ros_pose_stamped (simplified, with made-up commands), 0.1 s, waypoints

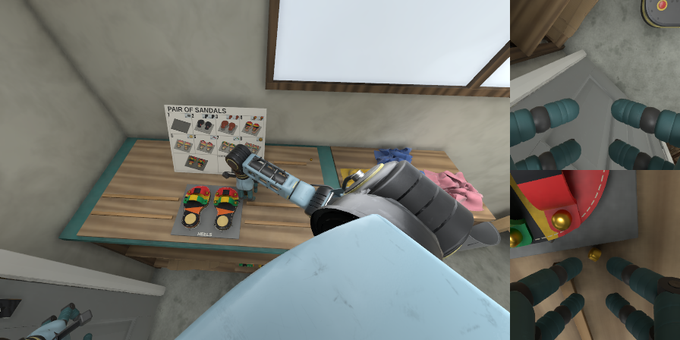R 414 -278 893, -13 -9 -99, 59 -80 -1, 20, tips 19 -18 131, 19 18 131, -19 18 131, -19 -18 131. L 343 315 962, 17 0 -98, -98 0 -17, 22, tips 19 19 109, 19 -19 109, -19 -19 109, -19 19 109. Base. Head -40 53. Camera 109 -48 1565, 46 -39 -80, -64 -77 0
right_pose: {position: {x: 0.4144, y: -0.2784, z: 0.8933}, orientation: {x: 0.947, y: 0.312, z: -0.077, w: 0.022}}
right_gripper: {position: 0.0196}
right_thumb: {thumb_x: 0.0186, thumb_y: -0.0182, thumb_z: 0.1311}
right_index: {index_x: 0.0186, index_y: 0.0176, index_z: 0.1312}
right_middle: {middle_x: -0.0186, middle_y: 0.0176, middle_z: 0.1311}
right_ring: {ring_x: -0.0186, ring_y: -0.0177, ring_z: 0.1312}
left_pose: {position: {x: 0.3428, y: 0.3152, z: 0.9615}, orientation: {x: -0.703, y: 0.706, z: -0.061, w: 0.062}}
left_gripper: {position: 0.0215}
left_thumb: {thumb_x: 0.0186, thumb_y: 0.0189, thumb_z: 0.1091}
left_index: {index_x: 0.0186, index_y: -0.0188, index_z: 0.1089}
left_middle: {middle_x: -0.0186, middle_y: -0.0185, middle_z: 0.1086}
left_ring: {ring_x: -0.0186, ring_y: 0.0186, ring_z: 0.1086}
base: {forward: 0.0000, left: 0.0000, turn_left: 0.000}
head: {pan: -0.697, tilt: 0.926}

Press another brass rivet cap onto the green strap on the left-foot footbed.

right_pose: {position: {x: 0.4140, y: -0.2785, z: 0.8830}, orientation: {x: 0.948, y: 0.309, z: -0.076, w: 0.022}}
right_gripper: {position: 0.0192}
right_thumb: {thumb_x: 0.0186, thumb_y: -0.0178, thumb_z: 0.1313}
right_index: {index_x: 0.0186, index_y: 0.0179, index_z: 0.1313}
right_middle: {middle_x: -0.0186, middle_y: 0.0179, middle_z: 0.1312}
right_ring: {ring_x: -0.0186, ring_y: -0.0181, ring_z: 0.1313}
left_pose: {position: {x: 0.3429, y: 0.3158, z: 0.9613}, orientation: {x: -0.703, y: 0.706, z: -0.061, w: 0.063}}
left_gripper: {position: 0.0213}
left_thumb: {thumb_x: 0.0186, thumb_y: 0.0189, thumb_z: 0.1090}
left_index: {index_x: 0.0186, index_y: -0.0194, index_z: 0.1087}
left_middle: {middle_x: -0.0186, middle_y: -0.0182, middle_z: 0.1085}
left_ring: {ring_x: -0.0186, ring_y: 0.0182, ring_z: 0.1085}
head: {pan: -0.695, tilt: 0.926}
